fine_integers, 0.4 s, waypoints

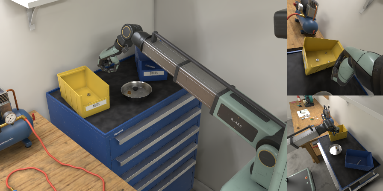R 876 34 156, 2 -1 -100, 85 52 1, 0, tips 18 36 106, 19 55 108, 7 44 66, -10 41 59. Camera -259 928 973, 59 -59 -55, -70 -71 0
87624,3408,15594,15196,27208,-43,0,1771,3596,10645,1884,5480,10791,683,4362,6606,-987,4139,5869

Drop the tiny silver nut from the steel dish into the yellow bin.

94088,11985,12934,20797,22979,586,54,1823,3906,10503,1972,5241,10625,675,4367,6690,-989,4141,5861
